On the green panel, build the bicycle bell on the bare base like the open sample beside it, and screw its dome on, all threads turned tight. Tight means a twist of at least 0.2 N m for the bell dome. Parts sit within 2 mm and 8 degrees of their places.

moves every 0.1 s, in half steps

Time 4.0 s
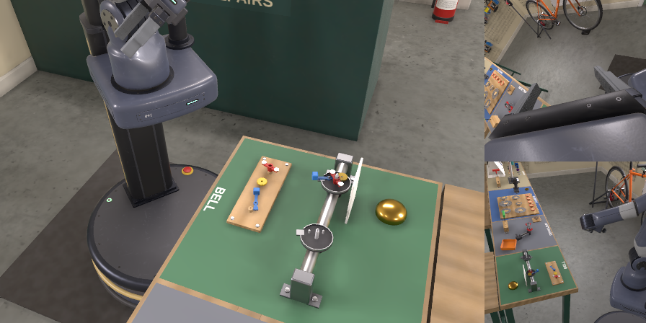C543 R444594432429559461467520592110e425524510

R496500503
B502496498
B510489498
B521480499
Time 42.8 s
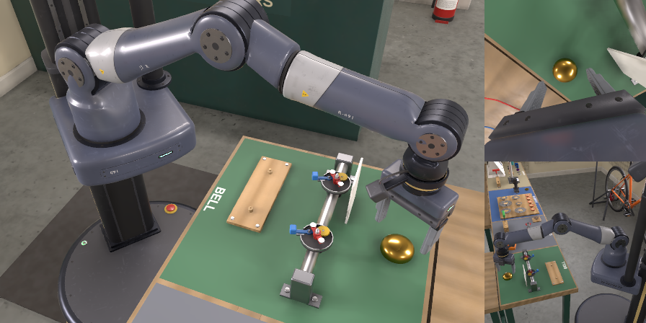C543 R566658373500600500435500576082e490580416

R491500505
R491504505500500500494
R492516503
R490528502
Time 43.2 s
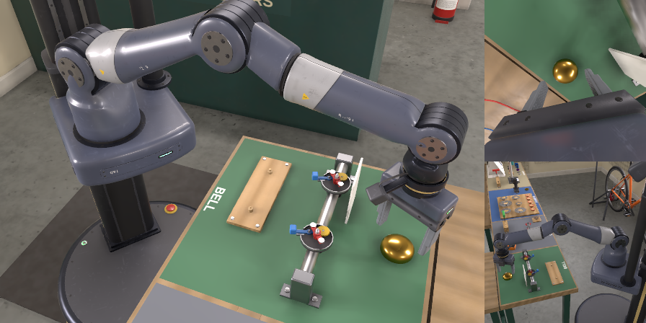C543 R566660373500600501435499576076e490581416

R489534504
R491532505498500499500
R491528505
R491522505
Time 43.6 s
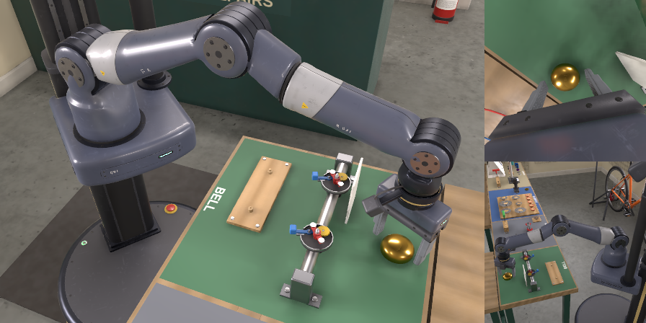C543 R565667373500600500435500576076e491583416

R492512503
R494504504
hold
R491500505500500500460
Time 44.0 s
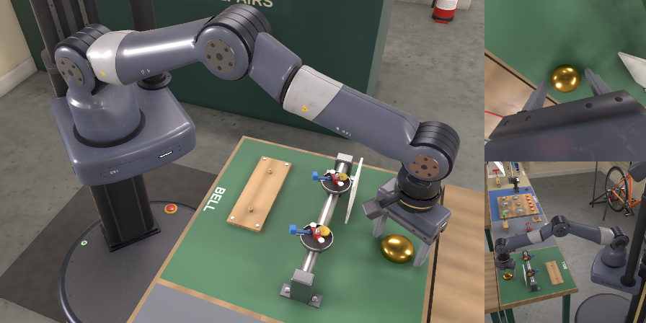C543 R566668373500600500435500576076e491583416

R491500505500500500460
R491500505501500498460
R493500505501500498460
R494500504500500500490
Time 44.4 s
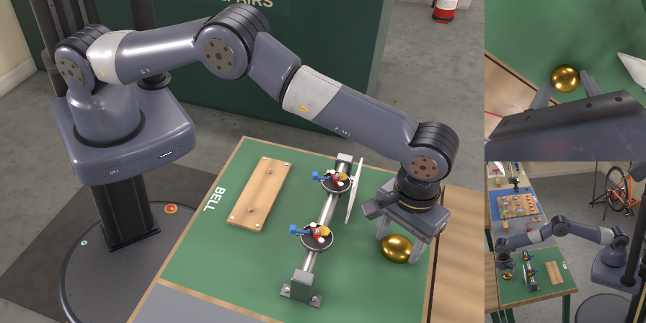C543 R566668373500600501435500576057e491583415

R494500504498500499490
R491500505498500499490
R491500505500500500500
hold
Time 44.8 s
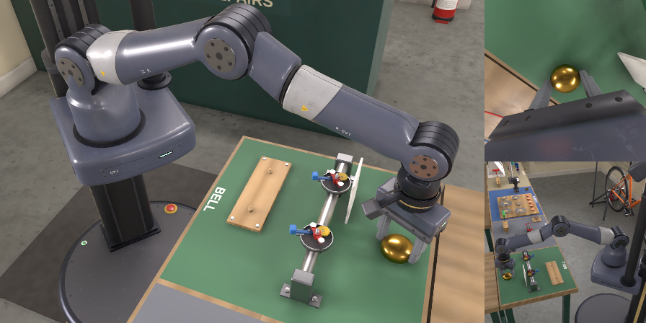C543 R566668373500600500435500576057e491583416

hold
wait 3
R491482505500498500500
R488464506500494500500
R484450506500480500500
